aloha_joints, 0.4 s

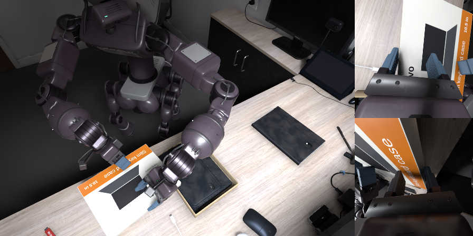R joints 116 17 -49 66 -108 78 100, 785 220 95, 1 51 -86, -57 -70 -42, 46. L joints 88 80 -38 80 -73 51 -23, 891 355 104, 49 -55 -68, -61 -77 17, 65. Torso joints 40. Camera 1123 522 844, -61 -16 -78, -25 97 0
[1.537, 1.389, -0.671, 1.403, -1.277, 0.885, -0.395, 0.70, 2.019, 0.301, -0.849, 1.147, -1.884, 1.354, 1.738, 0.49, 0.040]

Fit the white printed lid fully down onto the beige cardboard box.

[1.397, 1.578, -0.683, 1.618, -1.371, 0.674, -0.073, 0.68, 2.073, 0.259, -0.936, 1.126, -1.933, 1.342, 1.512, 0.48, 0.040]
